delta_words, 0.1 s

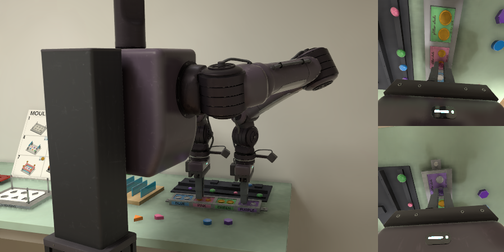R 173 461 1214, 0 100 0, -27 0 -96, 12. L 30 460 1254, 0 100 0, -28 0 -96, 12. Base. Camera 497, 0 18 98, 100 1 0

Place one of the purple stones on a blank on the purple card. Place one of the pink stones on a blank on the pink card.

R away 1 tipaway 0 close 12 L right 0 close 12 B500500500
